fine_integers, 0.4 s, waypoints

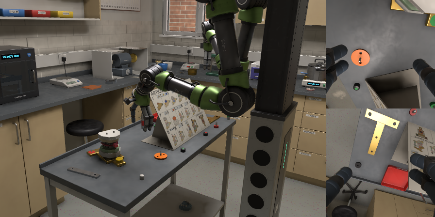R 384 -460 334, 0 0 -100, -41 91 0, 78, tips 0 -48 146, 12 47 147, -12 47 147. L 380 196 161, 4 -1 -100, 95 -32 4, 89, tips 0 54 145, 12 -52 147, -12 -52 147. Base. Camera -339 1137 590, 52 -81 -29, -84 -55 2
38415,-46008,33351,-6650,30661,-28,7839,0,-4837,14558,1151,4729,14689,-1152,4696,14692,37967,19567,16113,25297,18126,411,8885,0,5377,14507,1151,-5213,14652,-1152,-5222,14658,0,0,0

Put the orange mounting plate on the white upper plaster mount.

38622,-45794,33380,-6684,30740,-24,7914,0,-4885,14552,1151,4790,14690,-1152,4733,14691,38150,19743,16035,25309,18255,291,8916,0,5347,14501,1151,-5251,14649,-1152,-5277,14643,-5287,-6175,7
